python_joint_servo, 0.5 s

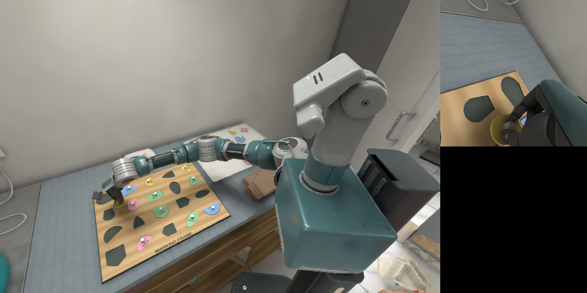R joints 67 31 -66 77 36 -80 63, 698 -167 71, -2 -1 -100, 93 -38 -1, 2, tips 15 35 125, 16 58 126, 7 45 65, -10 42 57, -22 41 53. Torso joints 650. Base. Camera 246 315 735, 6 -80 -60, -100 -9 2
arm.servo_j([1.171, 0.548, -1.149, 1.337, 0.621, -1.395, 1.099])
arm.gripper.move(0.002)
arm.move_thumb(0.015, 0.035, 0.125)
arm.move_index(0.016, 0.058, 0.126)
arm.move_middle(0.007, 0.045, 0.065)
arm.move_ring(-0.010, 0.042, 0.057)
arm.move_little(-0.022, 0.041, 0.053)
torso.move(0.650)
base.move(0.000, 0.000, 0.000)

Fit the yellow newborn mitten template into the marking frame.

arm.servo_j([1.205, 0.418, -1.178, 1.141, 0.641, -1.265, 0.974])
arm.gripper.move(0.000)
arm.move_thumb(0.015, 0.043, 0.122)
arm.move_index(0.017, 0.050, 0.124)
arm.move_middle(0.006, 0.045, 0.065)
arm.move_ring(-0.011, 0.042, 0.057)
arm.move_little(-0.021, 0.040, 0.053)
